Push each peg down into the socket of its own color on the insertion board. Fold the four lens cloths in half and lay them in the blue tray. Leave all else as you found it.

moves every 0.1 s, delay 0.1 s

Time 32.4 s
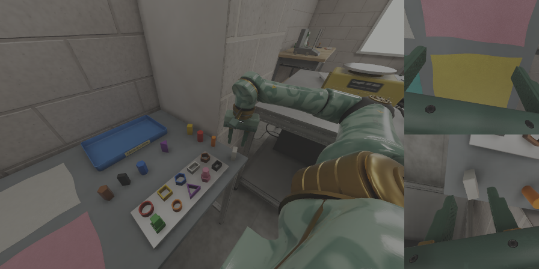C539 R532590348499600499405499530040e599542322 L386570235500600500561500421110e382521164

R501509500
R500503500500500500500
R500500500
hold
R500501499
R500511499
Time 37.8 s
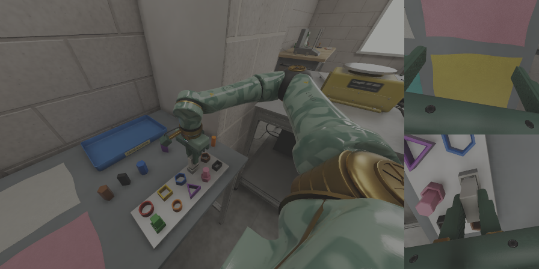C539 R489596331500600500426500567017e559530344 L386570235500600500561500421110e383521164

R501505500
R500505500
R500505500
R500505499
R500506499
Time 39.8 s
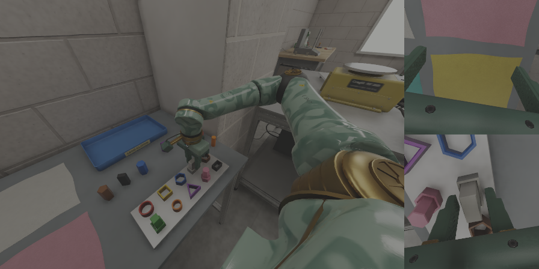C539 R489601331499600500426499567034e559532344 L386570235500600500561500421110e383521164

hold
R500491499499500500516
R500481499
R500472500500501500500
R499470501500502500500
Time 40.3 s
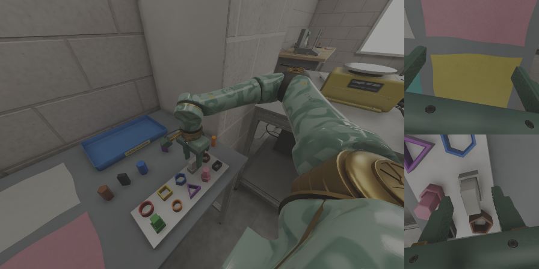C539 R489596331499600499426500567050e560531344 L386570235500600500561500421110e383521164

R495474505500505500500
R491481508500509500500
R487490511500512500500
R485497514500515500500
R483500515500516500500
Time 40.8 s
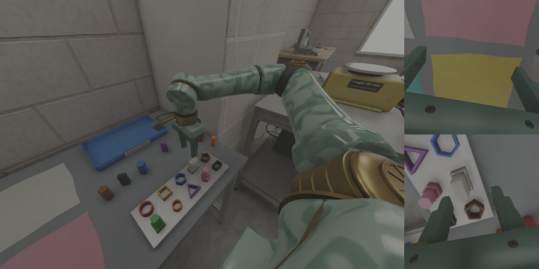C539 R483586336499600499439500579050e556527344 L386570235500600500561500421110e383521164

R483500515501517500500
R483500514501517500500
R483500514500516500500
R484500515500516500500
R484501515501517500500
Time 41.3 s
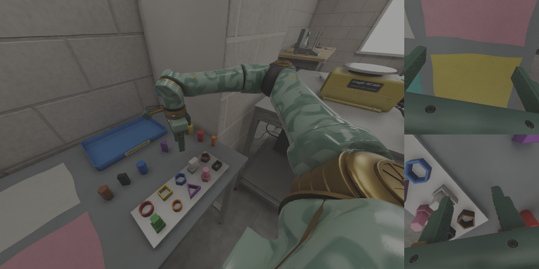C539 R474586344500600499466501594050e547527345 L386570235500600500561500421110e383521164

R483501515501517500500
R483500515500516501500
R483500515500516501500
R484500515501516500500
R483500514501516500500
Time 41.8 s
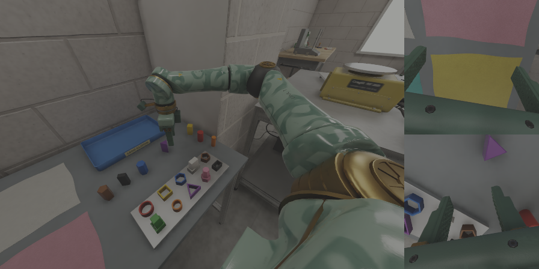C539 R466587352499600499493501600050e540528345 L386569235500600500561500421110e383521164

R483500514501516500500
R484500515500517500500
R484501515500516500500
R487505511501513501500
R491509507501508501500
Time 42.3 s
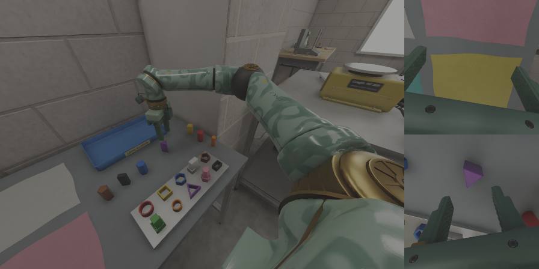C539 R457588360500600499525501597050e528530344 L386570235500600500561500421110e383521164

R496512504501504500500
R499512501
R501509500
hold
hold
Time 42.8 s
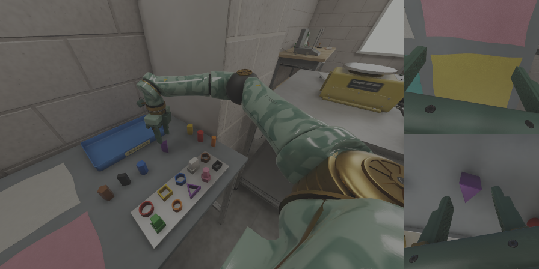C539 R456593361500600500528500596050e526532344 L386570235500600500561500421110e383521164

hold
R501510499
R501521499500499500500
R501527499
R501525499500499500500
R501516498500499500500
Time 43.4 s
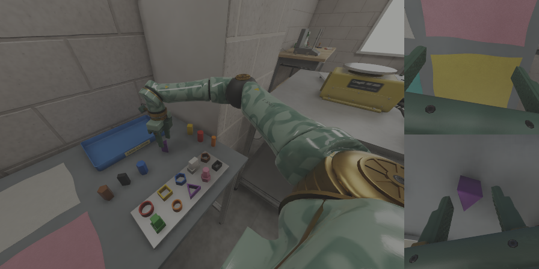C539 R456602361500600500527500596050e526538344 L386570235500600500561500421110e383521164

R501505499
hold
hold
R500499500500500500460
R500499500500500500460
R501499499500500500460
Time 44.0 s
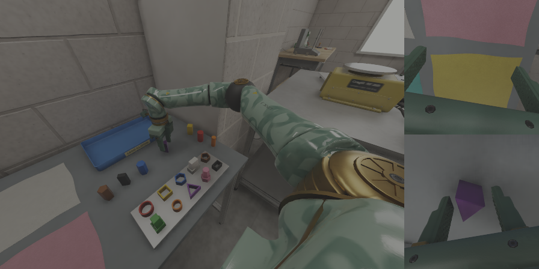C539 R456604361500600500527500596036e526538344 L386570235500600500561500421110e383521164

R501500499500500500472
hold
hold
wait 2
R500490500
R500480500
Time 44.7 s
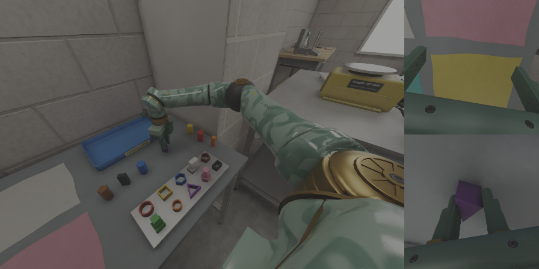C539 R456604361500600500527500596027e526538344 L386570235500600500561500421110e383521164

R500470500
R501465499
R502463498500499500500
R503464495500497500500
R506472489500493500500
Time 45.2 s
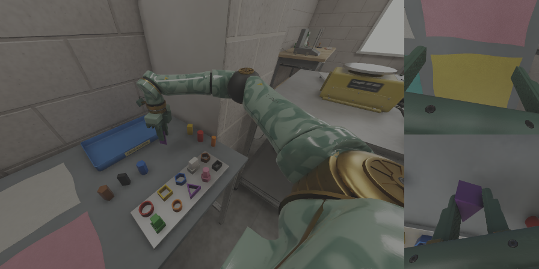C539 R457589360500600500526500597027e527530344 L386570235500600500561500421110e383521164

R510482483499490500500
R515491478499487500500
R517496475500484500500
R518499473500483499500
R517499472499483499500
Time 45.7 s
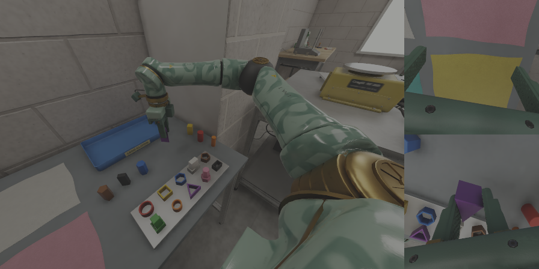C539 R462581351499600501506500600027e535525344 L386570235500600500561500421110e383521164

R517500472499483500500
R517500472499483500500
R518500472499484500500
R518499472499484500500
R517499472500483500500
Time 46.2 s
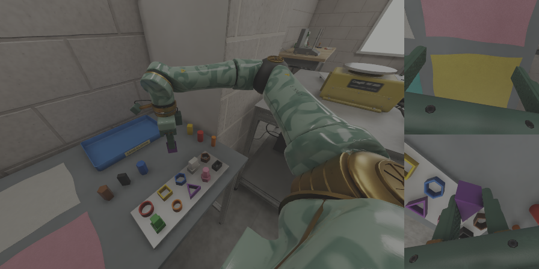C539 R471581337499600500476500597027e543525345 L386570235500600500561500421110e383521164

R517499472500483499500
R518500472499483499500
R518500473499483500500e511497499
R517499473499483500500e507495498
R517500472499483499500
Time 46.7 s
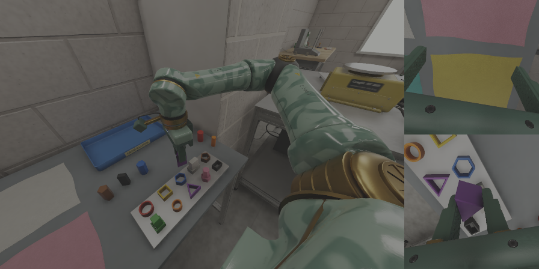C539 R480581322499600500447500585027e549524344 L386569235500600500561500421110e383521164

R516502474500484500500
R515506477500486500500
R510513485499491500500
R505520492499496500500
R502521497
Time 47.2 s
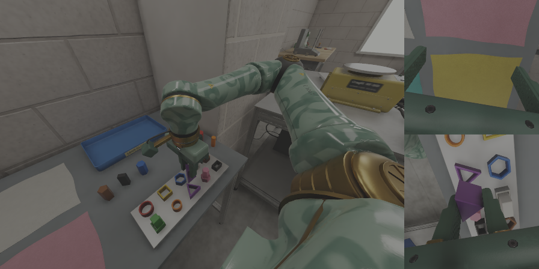C539 R487584310500600500427500568027e551525344 L386570235500600500561500421110e382521164

R501516499
R500508500
hold
hold
hold
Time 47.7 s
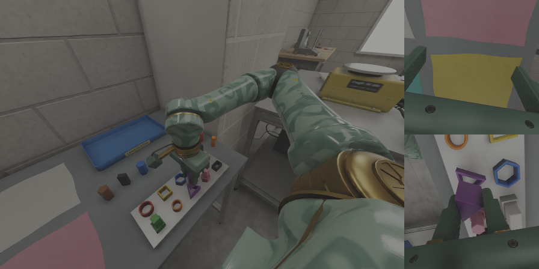C539 R488591309500600499426500567027e551528345 L386570235500600500561500421110e382521164

R501501499
R501503499
R501504500501499500500
R500505500
R500505499
R501505499
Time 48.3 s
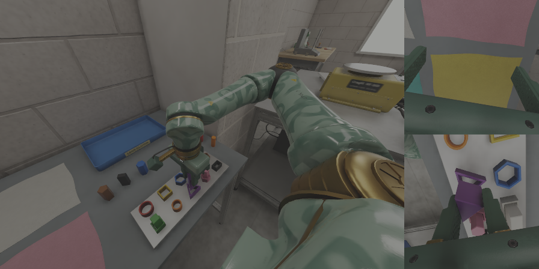C539 R488593309500600500426500567027e550529345 L386570235500600500561500421110e382521164

R501505500
R501505500
R500505499
R500506499
R500506500
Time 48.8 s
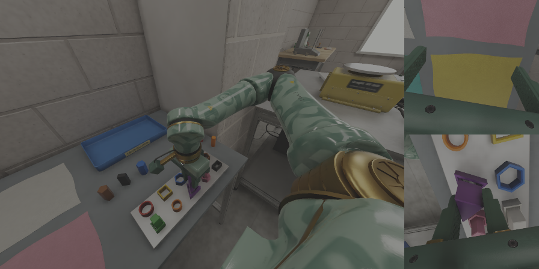C539 R488596309500600500426500567027e550531345 L386570235500600500561500421110e382521164

R501505500
R500505500
R500505499
R501505499
R501505499
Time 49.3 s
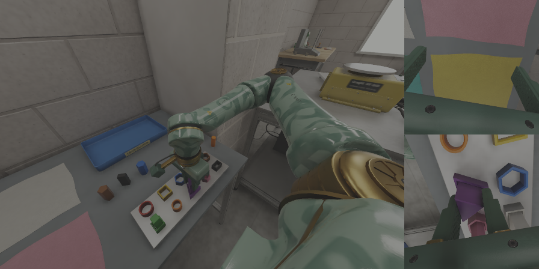C539 R488600309500600500426500567027e549532345 L386570235500600500561500421110e382521164

R500505500
R500505500500500499500
R500505500
R501505500
R500500500
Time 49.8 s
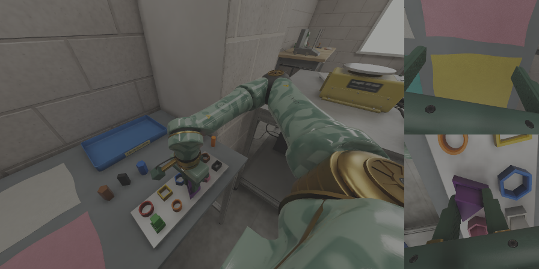C539 R488602310500600501425500567027e549533346 L386570236500600500561500421110e382521164

hold
hold
hold
hold
hold
R500500500500500500517
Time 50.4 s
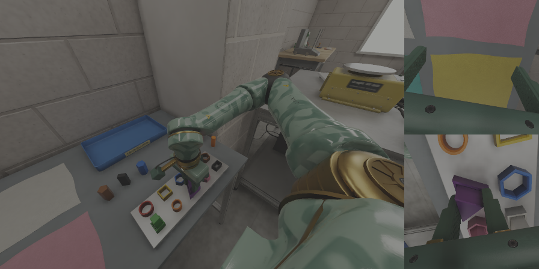C539 R488601309501600501425500567027e548533346 L386570235500600500561500421110e382521164

hold
hold
R501499499
hold
hold
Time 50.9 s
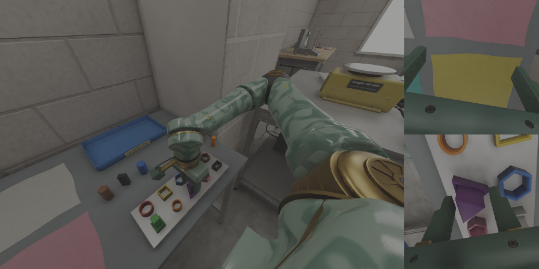C539 R488602309501600500425500567044e548533346 L386570235500600500561500421110e382521164

R500498500500500500506
R500491500
R500483500
R500475500
R497471501500501500500
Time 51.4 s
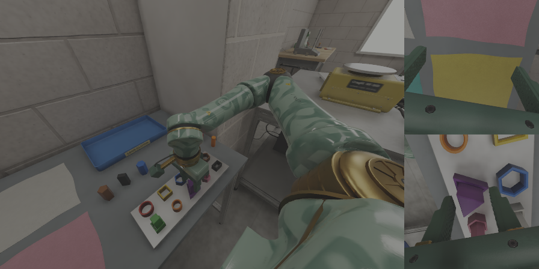C539 R488598309501600501426500567044e549531345 L386570235500600500561500421110e382521164

R490474504500503500500
R481481508500504500500
R472490512500506500500
R466497515500508500500
R463500516500509500500
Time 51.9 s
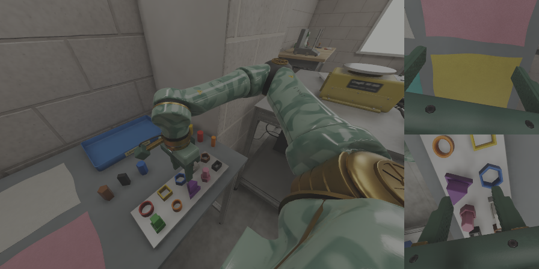C539 R480587313500600500430500571050e544526345 L386570235500600500561500421110e382521164

R462501516500510501500
R462501516501510501500
R462501516501509501500
R462501516500509501500
R462501517500509501500
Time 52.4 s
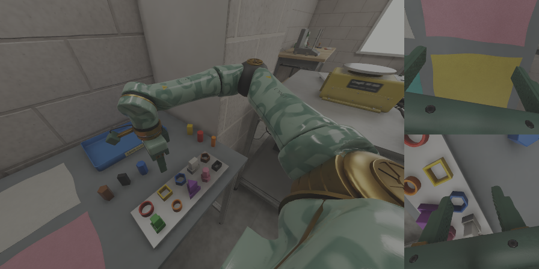C539 R460587321501600500443500582050e529526344 L386570235500600500561500421110e382521164

R462501517501509501500
R464502516501509501500
R472506512501507501500
R481511508501505501500
R490514505
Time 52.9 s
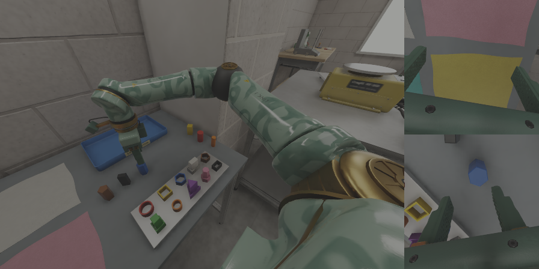C539 R441589330500600500457500590050e512529339 L386570235500600500561500421110e383521164

R497513502
R500508500
R501503499500500500500
hold
hold
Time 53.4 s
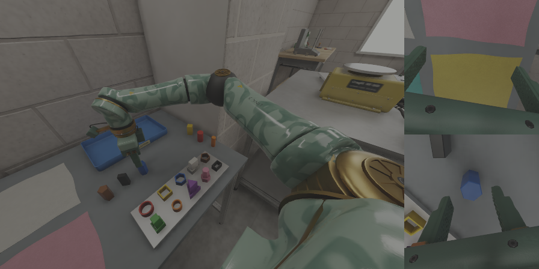C539 R439593331500600500458500591050e511531339 L386570235500600500561500421110e383521164

R501510500
R501521500
R501527500
R501525499500499500500
R501515499
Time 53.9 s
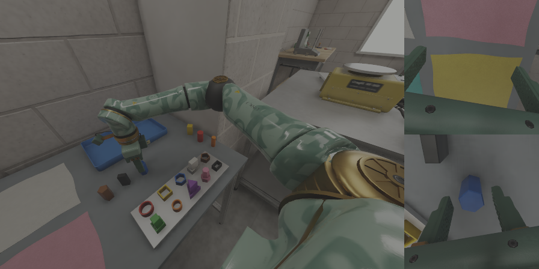C539 R439603331500600500458500591050e510537339 L386570235500600500561500421110e383521164

R501505500
hold
hold
R500499499500500500460
R500499499500500500460
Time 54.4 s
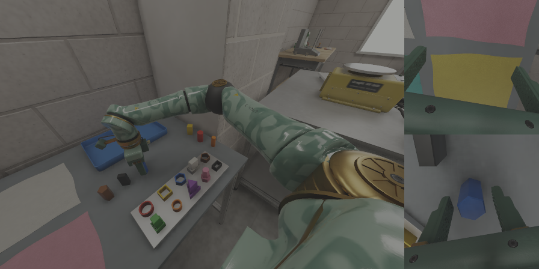C539 R440605331500600500457500590050e510537339 L386570235500600500561500421110e383521164

R500499499500500500461
hold
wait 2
R501490500
R501479500
R500469500
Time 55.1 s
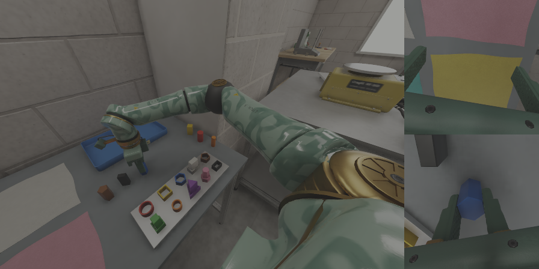C539 R440602331500600500457500590027e511535339 L386570235500600500561500421110e383521164

R501463500
R504461499500499500500
R509463497500498500500
R519473494500494500500
R530483491500491500500
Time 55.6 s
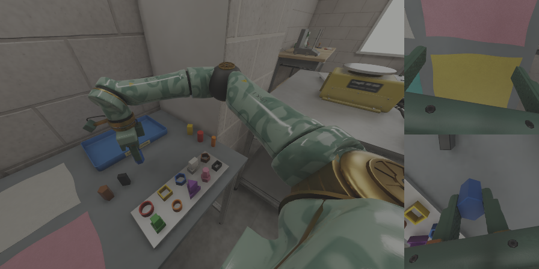C539 R441585330500600500456500590027e513526339 L386570235500600500561500421110e383521164

R539492488500489500500
R543497487499487499500
R545500486499486499500
R545501486499487499500
R543502487500488499500
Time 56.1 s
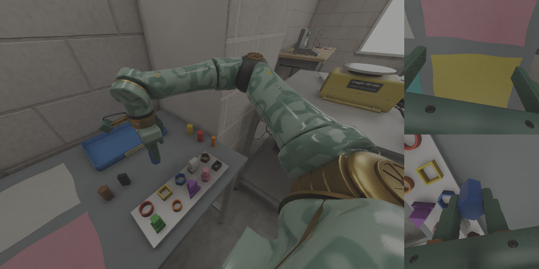C539 R463581323499600500436499577027e535523344 L386570235500600500561500421110e383521164

R539505488500488499500
R527514491499492499500
R514521495499496499500
R505522498
R501517500
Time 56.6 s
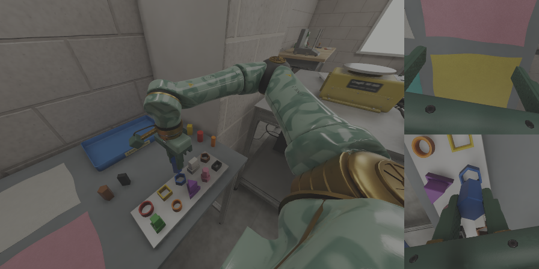C539 R477588319500600500426500567027e544527345 L386570235500600500561500421110e382521164

R501509500
hold
hold
hold
R500501499
R500503499
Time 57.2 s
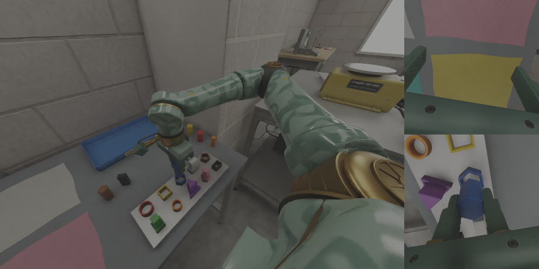C539 R477591319500600500426500567027e544528345 L386570235500600500561500421110e383521164

R501504499
R501504499
R501505499
R500505500501499500500
R500505500
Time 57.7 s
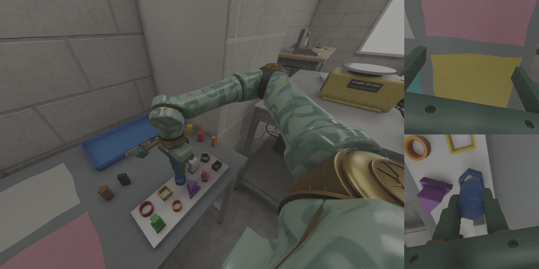C539 R477594319500600500426500567027e544529345 L386570235500600500561500421110e382521164

R500505499
R501506499
R501506500
R501505500
R500505500
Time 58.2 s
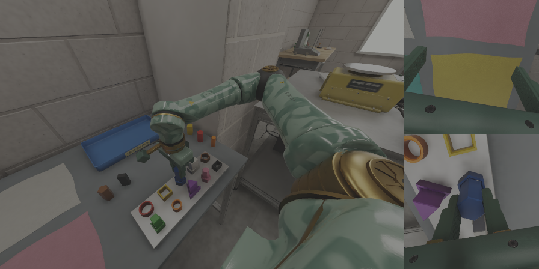C539 R477597319500600501425500567027e543531346 L386570235500600500561500421110e382521164

R500505499
R500505499
R500505499
R500505499
R500505499
